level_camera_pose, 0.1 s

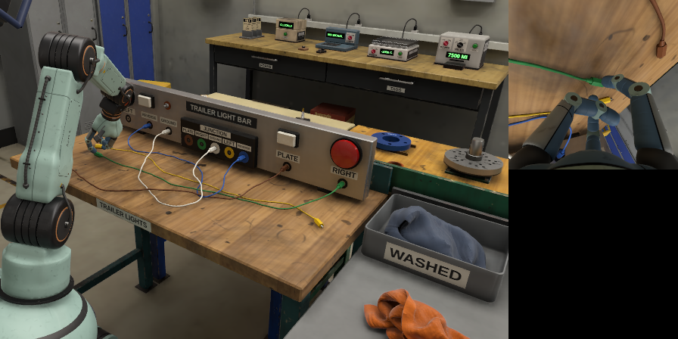R -494 597 1408, -36 90 24, -74 -43 51, 33, tips 0 28 102, 20 11 147, -20 11 147. Base. Camera 1485, 2 42 91, 100 -4 0
R376649602464590524426457551033t500500500i500500500m500500500 B500500500

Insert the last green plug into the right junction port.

R376653602464590524426457551033
